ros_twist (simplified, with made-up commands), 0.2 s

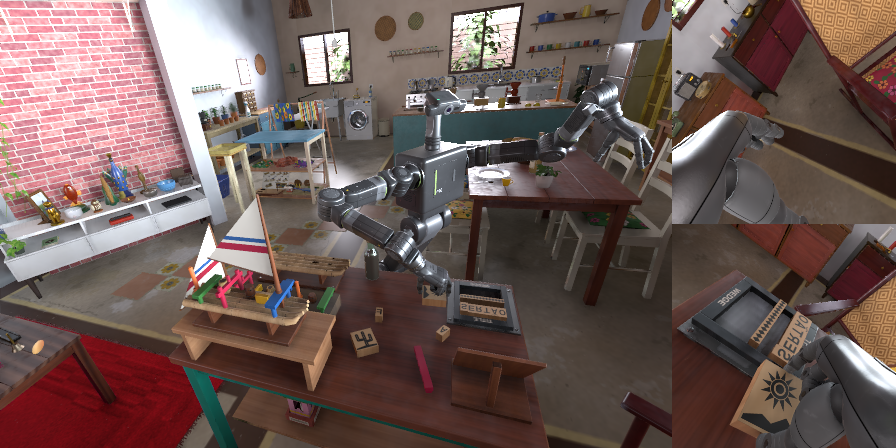R 362 -409 1021, -8 10 -99, 76 65 1, 46, tips 15 5 125, 15 89 126, 6 43 65, -10 41 58, -21 40 53. L 568 207 1343, 0 0 -100, -100 0 0, 96, tips 15 12 123, 21 -106 124, 4 -106 125, -13 -107 122, -28 -104 102. Base. Camera 891 -1081 1710, -76 47 -45, 56 82 -10

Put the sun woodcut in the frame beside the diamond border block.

right_twist: {linear: {x: 0.091, y: 0.091, z: 0.010}, angular: {x: -0.01, y: 0.01, z: -1.10}}
right_gripper: {position: 0.031}
right_thumb: {thumb_x: 0.000, thumb_y: 0.000, thumb_z: 0.000}
right_index: {index_x: 0.000, index_y: 0.000, index_z: 0.000}
right_middle: {middle_x: 0.000, middle_y: 0.003, middle_z: -0.005}
right_ring: {ring_x: -0.005, ring_y: 0.004, ring_z: -0.007}
right_little: {little_x: 0.000, little_y: 0.000, little_z: 0.000}
left_twist: {linear: {x: 0.000, y: 0.000, z: 0.000}, angular: {x: 0.00, y: 0.00, z: 0.00}}
left_gripper: {position: 0.096}
left_thumb: {thumb_x: 0.000, thumb_y: 0.000, thumb_z: 0.000}
left_index: {index_x: 0.000, index_y: 0.000, index_z: 0.000}
left_middle: {middle_x: 0.000, middle_y: 0.000, middle_z: 0.000}
left_ring: {ring_x: 0.000, ring_y: 0.000, ring_z: 0.000}
left_little: {little_x: 0.000, little_y: 0.000, little_z: 0.000}
cmd_vel: {linear: {x: 0.000, y: 0.000}, angular: {z: 0.00}}
